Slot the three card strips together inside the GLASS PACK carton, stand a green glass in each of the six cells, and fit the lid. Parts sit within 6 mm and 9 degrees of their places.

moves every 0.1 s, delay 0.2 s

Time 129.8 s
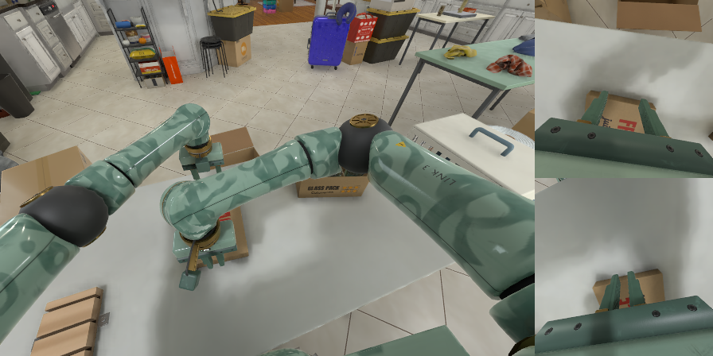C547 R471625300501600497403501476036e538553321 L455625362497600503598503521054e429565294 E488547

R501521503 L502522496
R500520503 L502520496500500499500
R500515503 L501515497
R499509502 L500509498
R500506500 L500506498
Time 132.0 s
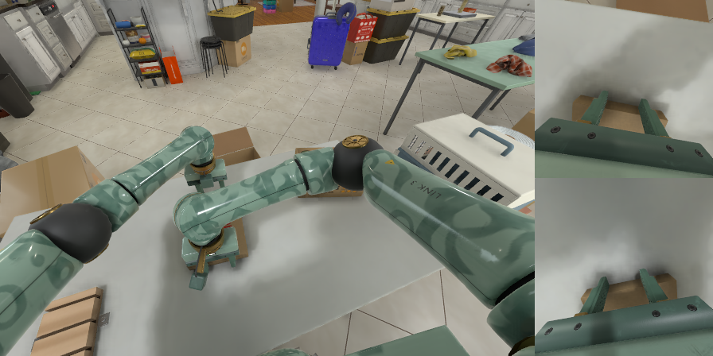C547 R470634302502600495403500476055e538560319 L456634359497600504598502521054e427570291 E488547

R499462507 L503465495
R499459508 L503461495
R499459508 L503461495
R499461508 L504464495
R499468507 L503471495
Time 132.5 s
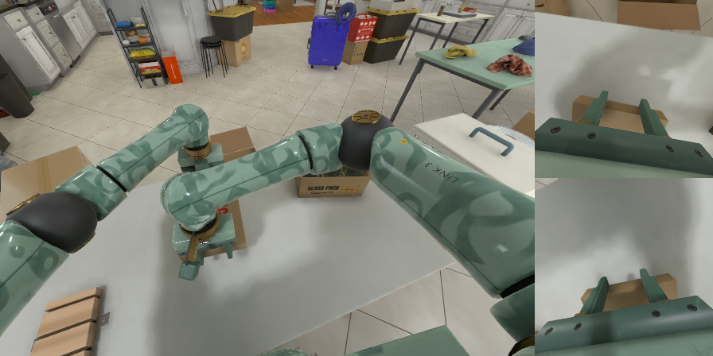C547 R470617302502600495403501476055e539547321 L456617359496600504598503521054e423564293 E488547

R499476507 L503478495
R499484508 L504486495
R499489508 L504491496
hold
hold
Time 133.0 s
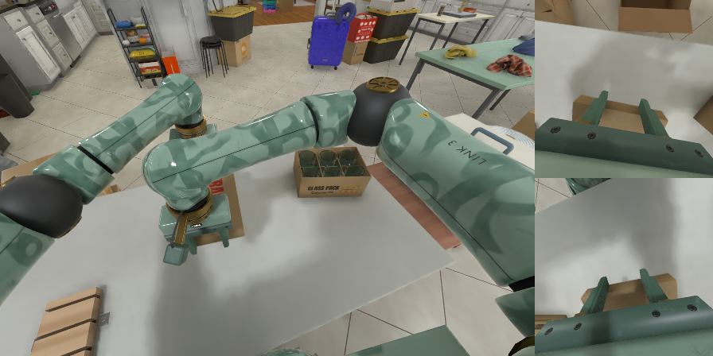C547 R470605302502600495403501476055e539539322 L456605359496600504598503522054e422558294 E488547

hold
R500498507
B500494500
B500484500
B500473500
B500463500
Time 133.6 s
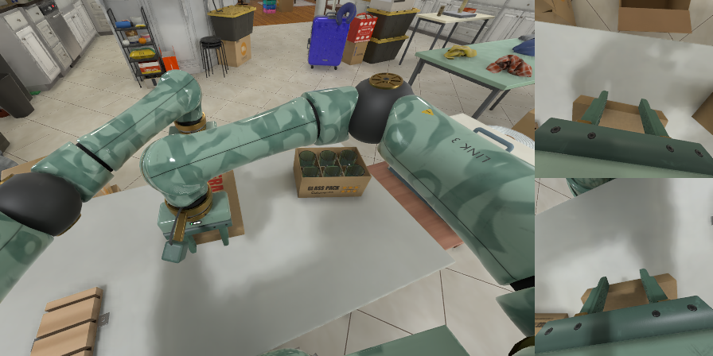C547 R471604302502600495403501476055e540538322 L456605360497600504598502522054e424558295 E488547

B500453501
B500446501
B500441501
B500438501
B500437501
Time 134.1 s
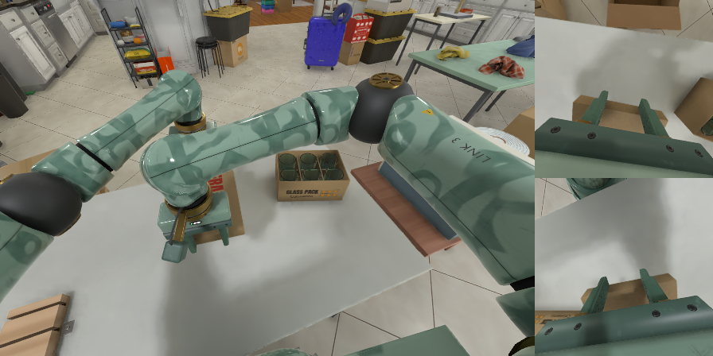C547 R471604302502600495403501476055e539538322 L456605359496600504598503522054e423558294 E488547

B499439501
B499443500
B500449500
R498499507 B500457500
B500466501
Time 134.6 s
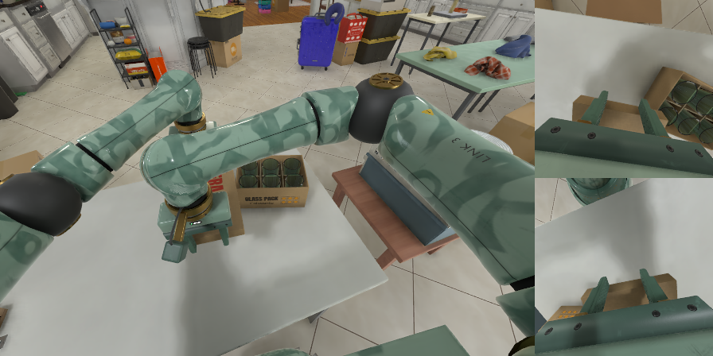C547 R470604302502600495403501476055e539538322 L456604360496600504598503522054e422558294 E488547

B500477501
B500488500
hold
hold
hold
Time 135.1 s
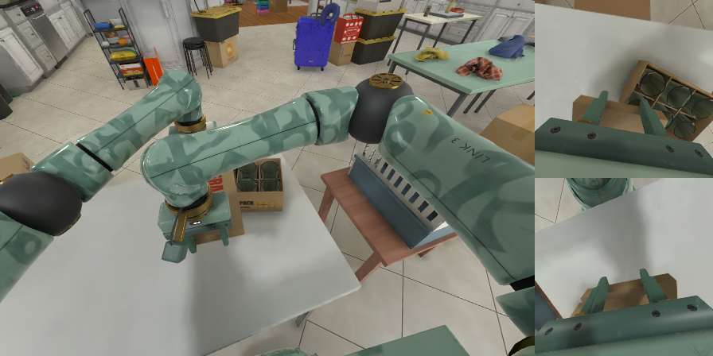C547 R470604302502600495403501476055e539539322 L456604359496600504598503522054e422558294 E488547

hold
R505498511502496501500 L504500497499498499500
R510498515502493501500 L501500499499494499500
R516498520502489501500 L500501501498490498500
R521499523502486501500 L500501502498487498500
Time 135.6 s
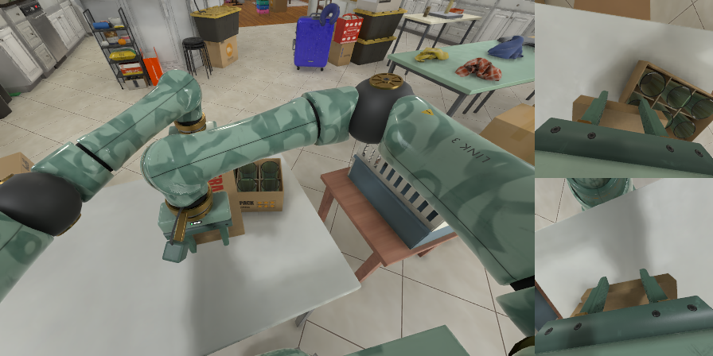C547 R472604303502600495404501473055e541539323 L456604360496600504597503524054e423558295 E488547

R523499525502485501500 L501500502499486498500
R523498527502484501500 L502499502499486499500
R522498528502484501500 L502499501499485499500
R521498528502485501500 L502500500499485498500
R520498528502485501500 L504500500499486498500
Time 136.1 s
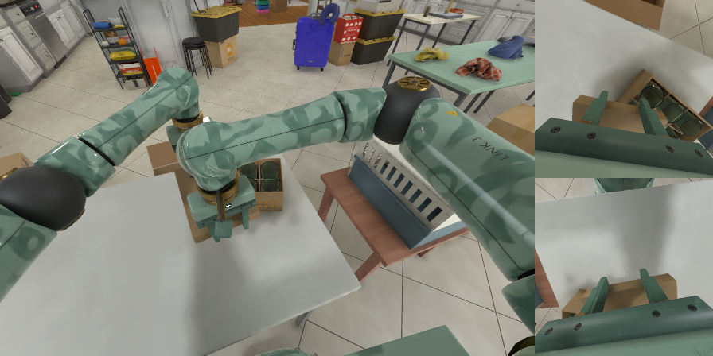C547 R483604312503600495414500449055e554541324 L453604363495600502588503548054e426555296 E488547

R520498528502485501500 L505500499499486498500
R520498529502484501500 L506500499499486498500
R519497530502484501500e520510498 L506500498499485498500
R517498529502485501500 L507500498499486498500
R516498529501485501500 L508499498499486498500
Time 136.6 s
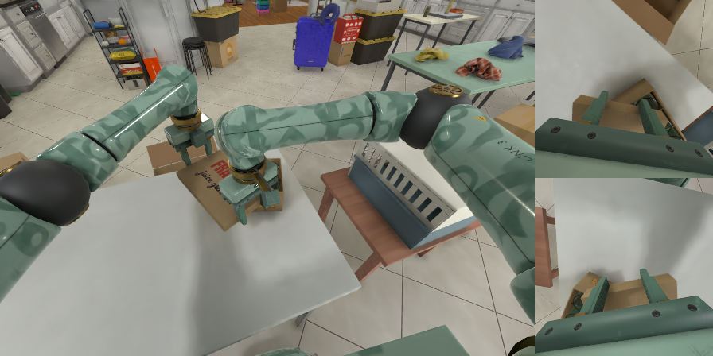C547 R495604324504600497431500427055e566545324 L451605365495600501571503571054e427554296 E488547

R515498529501485501500 L509499497500486498500
R514497530501485501500 L510499497500486498500
R513498529501485502500 L510500497499486498500
R513499529501485502500 L512499497499486498500
R512498529501485501500 L513498496500486498500
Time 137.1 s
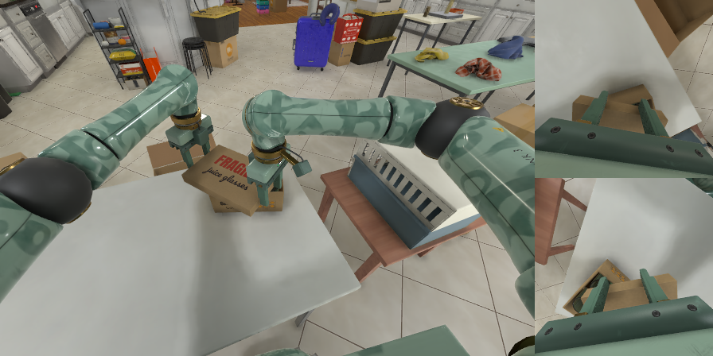C547 R504604338505600498454500411055e573548323 L451605365495600500548502588054e429553297 E488547

R510498529501485501500 L513498496500486498500
R508498529501485501500 L513499496499486498500
R508498529501485501500 L514500496499486498500
R507499528501485501500 L515500496500486498500
R505500527501485501500 L515500496500486499500
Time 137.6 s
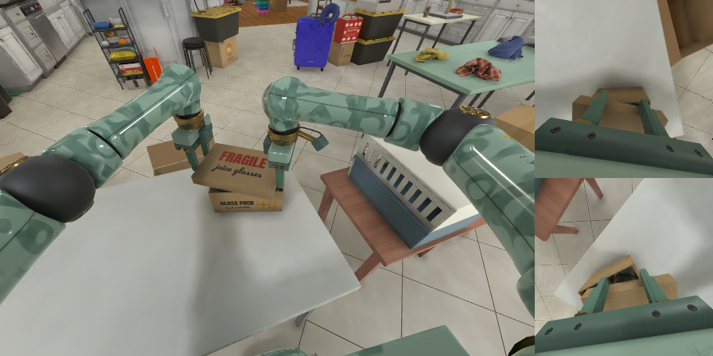C547 R513604354505600499483500401055e575551322 L454605364495600499520502598054e430553297 E488547

R503505522501487501500 L514504496499488499500
R501509516500491502500 L513509497499492498500
R498510508500495502500 L511510498500496498500
R496506502501498501500 L509507499
R494502499
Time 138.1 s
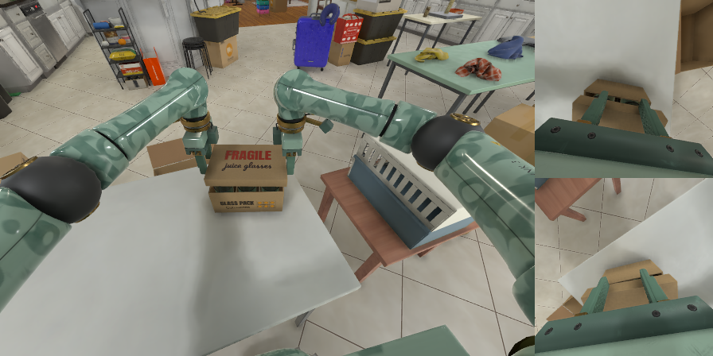C547 R516607364504600500502499400055e573555322 L457608363495600497501503600054e431554297 E488547

hold
hold
hold
R492501495 L505502495501500498500
R490505493502499502500 L503505492
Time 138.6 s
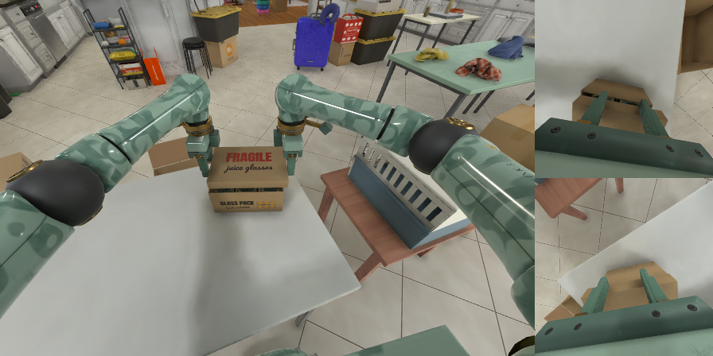C547 R517608365505600501503500400055e573555322 L457609363495600498500502600054e431555297 E488547

R490507492 L503507492502501498500
R491507492502500501500 L504507494
R493506494 L506506496
R493504496 L506505497
R494502498
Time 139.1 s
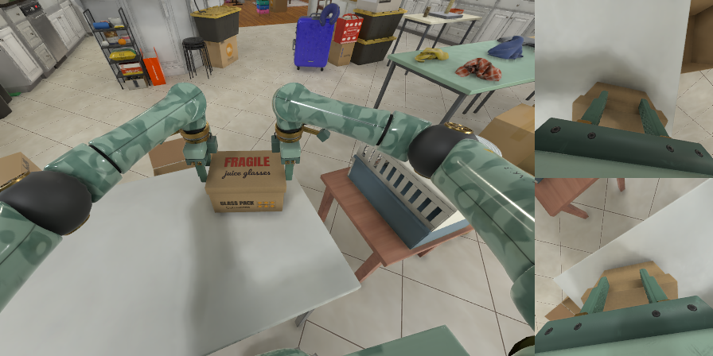C547 R515612363505600503503503400054e573558321 L455613360495600501500499600054e425559295 E488547

L507500499
hold
hold
R494502498 L507502499
R494505498 L507506499
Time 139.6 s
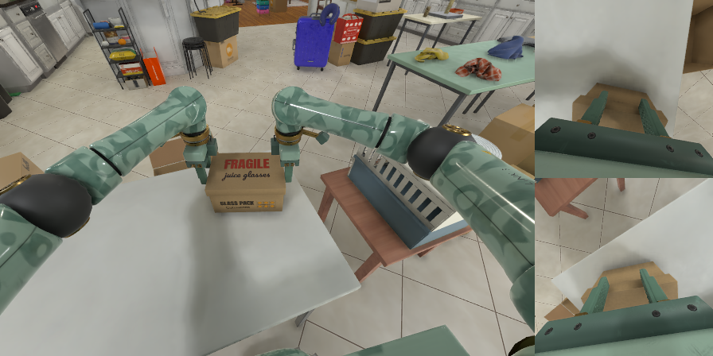C547 R515613363505600503503503400054e573558321 L455614360495600501500499600054e425559295 E488547

R494508498 L507508499
R494508498 L507508498500500499500
R494507498 L507507498
R495505498 L508505498
hold
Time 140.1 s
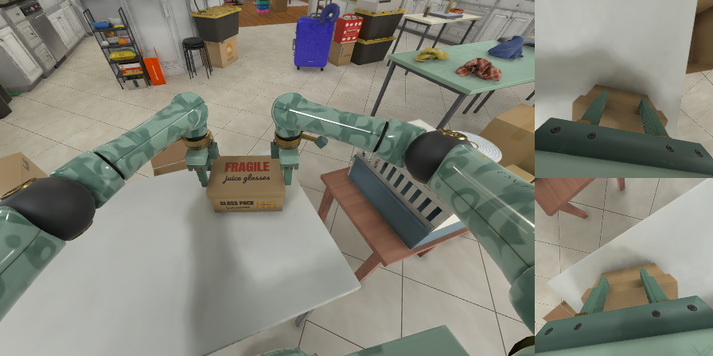C547 R515617363505600503503503400054e573560321 L455617360495600501499499600054e426561294 E488547

hold
L507501499
hold
L506501499
R500500499 L501501499
R506498499 L495499499
R514489500 L487490498
R519481501 L482481498
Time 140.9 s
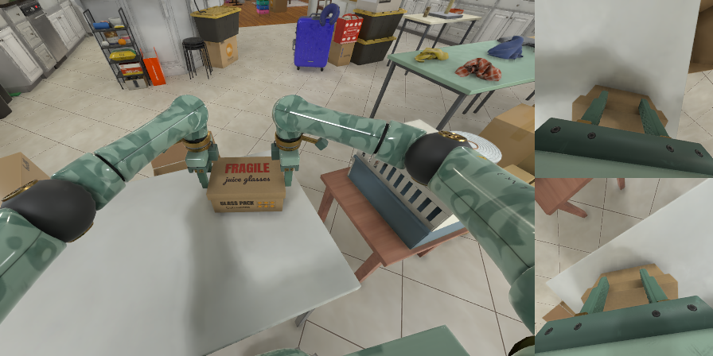C547 R516617362504600503503503400054e574561320 L455618360496600500500500600054e425562294 E488547

R513484501 L487484498
R505494500 L495493498
hold
L500500500
R503496499500500500540 L498497499500500500540
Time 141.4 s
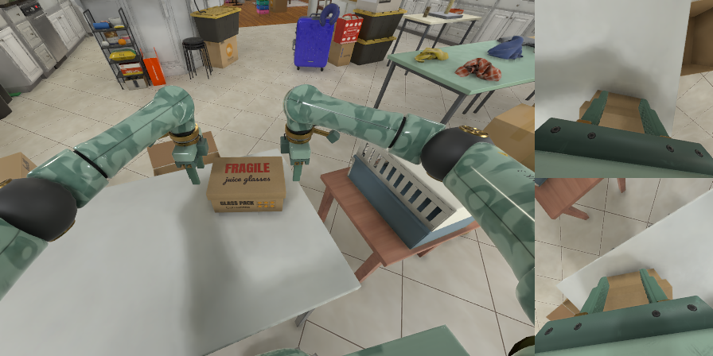C547 R521612363504600503503503400054e579558320 L450613359496600500500500600054e420560293 E488547

R515481501500500499540 L486481498500500501540
R527464504500500499534 L472464497500499501540
R529458504 L469458497500500501522e477475497
R524463502 L475463496
R517473502 L483473497
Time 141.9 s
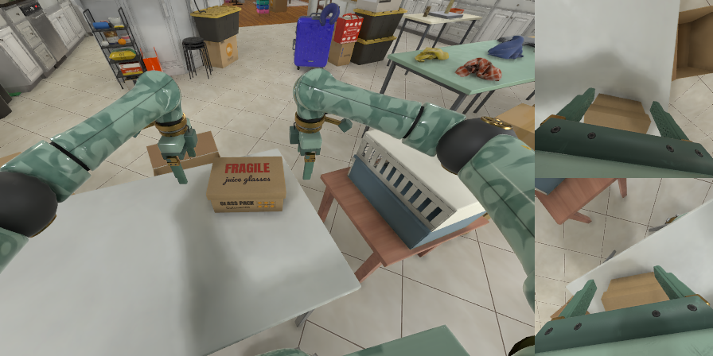C547 R530600364504600503503503400110e585551319 L441601359495600500499499600110e413554292 E488547

R511482502 L489482498
R506491501 L495491499
hold
L500499499
hold
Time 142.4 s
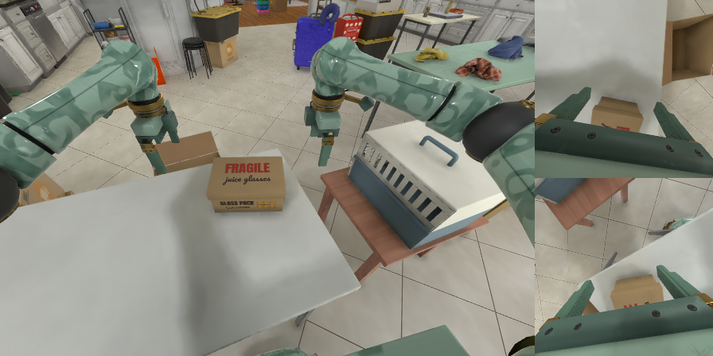C547 R535592365504600503503503400110e589546319 L436593358495600500500500600110e410548292 E488547

hold
hold
hold
hold
hold
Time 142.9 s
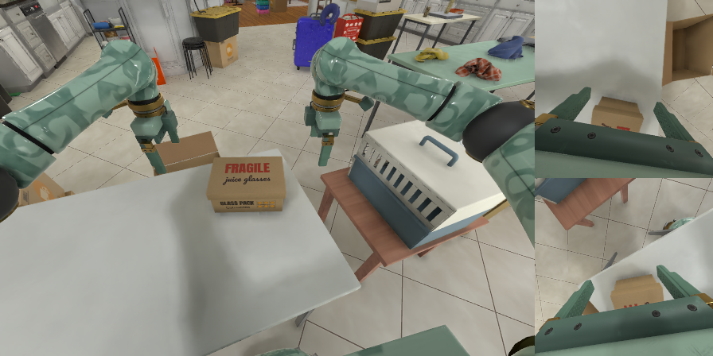C547 R535592365505600503503503400110e589546319 L435593358495600500500500600110e410548292 E488547

hold
hold
hold
hold
hold
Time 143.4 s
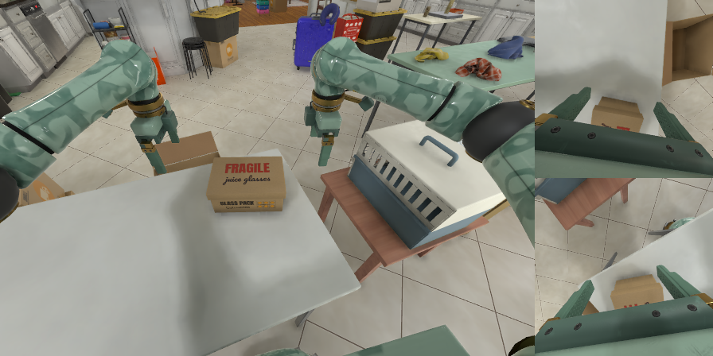C547 R535592365505600503503503400110e589546319 L435593358495600500500500600110e410548292 E488547

done
